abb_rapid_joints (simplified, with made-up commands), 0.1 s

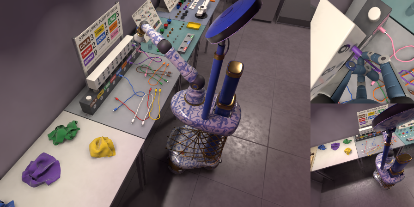R joints -1 47 -51 62 48 62 125, 679 -267 1047, 43 -13 -90, -90 -16 -40, 14, tips 0 28 102, 9 1 144, -7 0 144. Torso joints 498. Base. Camera -143 1226 2169, 27 -62 -74, -92 -39 -1
MoveAbsJ [-0.7,46.9,-51.5,62.4,47.9,61.6,125.0], v10, fine, tool0;
g_MoveTo 13.9;
Set_thumb [0.0,28.4,102.3];
Set_index [9.3,1.3,144.4];
Set_middle [-7.0,-0.2,143.7];
Set_torso [497.6];
Set_base [0.0,0.0,0.0];

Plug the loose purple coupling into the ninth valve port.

MoveAbsJ [-0.7,46.7,-51.6,62.7,47.8,61.8,124.9], v20, fine, tool0;
g_MoveTo 22.5;
Set_thumb [0.0,27.4,100.3];
Set_index [17.3,5.3,144.4];
Set_middle [-15.0,4.8,143.7];
Set_base [-0.2,0.0,0.0];
